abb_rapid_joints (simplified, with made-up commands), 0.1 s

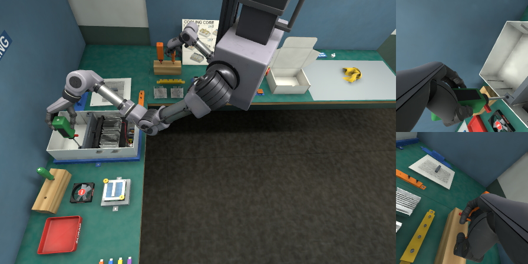R joints 8 13 114 22 -85 -12, 500 -290 166, 1 -1 -100, 94 34 0, 8, tips 15 30 108, 22 62 110, 5 44 74, -11 40 66, -27 37 60. L joints 36 11 83 -30 -93 2, 571 478 290, -28 47 -84, -89 -45 4, 35, tips 16 -22 124, 23 -73 126, 5 -72 125, -13 -72 121, -32 -67 109. Torso joints 587. Base. Camera -100 702 1067, 18 -51 -84, -89 -45 8
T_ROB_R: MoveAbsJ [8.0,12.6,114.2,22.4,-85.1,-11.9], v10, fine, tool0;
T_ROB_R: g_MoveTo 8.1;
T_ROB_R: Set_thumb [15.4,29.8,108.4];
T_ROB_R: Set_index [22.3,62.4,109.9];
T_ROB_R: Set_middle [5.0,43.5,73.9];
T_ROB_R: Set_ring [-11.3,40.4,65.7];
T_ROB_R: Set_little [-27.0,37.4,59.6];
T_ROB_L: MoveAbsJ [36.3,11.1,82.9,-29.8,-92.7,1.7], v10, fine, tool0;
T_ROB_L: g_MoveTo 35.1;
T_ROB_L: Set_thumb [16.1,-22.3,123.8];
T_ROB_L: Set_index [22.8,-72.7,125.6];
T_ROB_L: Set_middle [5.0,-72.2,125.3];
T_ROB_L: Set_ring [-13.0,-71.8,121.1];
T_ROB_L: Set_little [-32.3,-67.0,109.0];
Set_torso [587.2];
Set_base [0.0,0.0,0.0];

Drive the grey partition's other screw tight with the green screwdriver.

T_ROB_R: MoveAbsJ [8.1,12.5,114.1,22.3,-85.0,-12.0], v10, fine, tool0;
T_ROB_R: g_MoveTo 8.6;
T_ROB_R: Set_thumb [15.1,29.1,108.4];
T_ROB_R: Set_index [22.5,62.5,109.8];
T_ROB_R: Set_middle [5.0,43.6,73.3];
T_ROB_R: Set_ring [-11.4,40.4,65.8];
T_ROB_R: Set_little [-27.2,37.3,59.7];
T_ROB_L: MoveAbsJ [36.9,10.6,83.3,-30.7,-93.2,1.1], v40, fine, tool0;
T_ROB_L: g_MoveTo 20.2;
T_ROB_L: Set_thumb [22.1,-73.5,96.8];
T_ROB_L: Set_index [20.6,-40.7,113.5];
T_ROB_L: Set_middle [5.0,-55.0,119.1];
T_ROB_L: Set_ring [-12.1,-65.5,119.5];
T_ROB_L: Set_little [-32.5,-64.2,108.6];
